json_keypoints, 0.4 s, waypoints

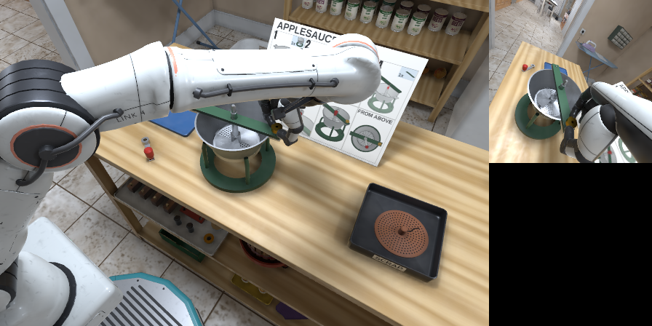R 657 -192 178, -1 4 -100, 41 91 3, 7, tips 24 45 154, 25 85 156, 9 62 98, -14 57 88, -30 56 79. Base. Camera 212 -464 729, 46 40 -79, 62 -79 -3
{"arm": {"points": [657.8, -196.2, 297.9, 651.2, -204.1, 177.5, 662.3, -179.3, 178.4], "thumb": [23.9, 45.0, 153.8], "index": [25.3, 85.2, 155.6], "middle": [9.0, 61.7, 97.8], "ring": [-13.8, 56.9, 87.5], "little": [-29.6, 56.3, 78.9]}, "base": [0.0, 0.0, 0.000]}

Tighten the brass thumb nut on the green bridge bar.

{"arm": {"points": [652.7, -196.4, 298.2, 646.8, -198.3, 178.0, 664.3, -188.7, 178.7], "thumb": [26.0, 58.6, 148.8], "index": [27.6, 72.3, 150.6], "middle": [9.1, 61.7, 91.3], "ring": [-13.7, 58.4, 81.2], "little": [-29.5, 57.4, 74.8]}, "base": [-0.1, 0.1, 0.000]}
